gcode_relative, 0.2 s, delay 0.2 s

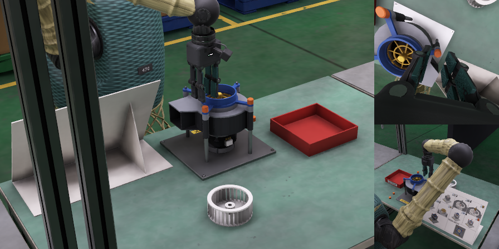R 657 -128 237, -1 0 -100, -5 -100 1, 32. Base. Camera 1816 -1129 987, -68 55 -49, 65 76 -4

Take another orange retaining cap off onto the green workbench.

G4 P0
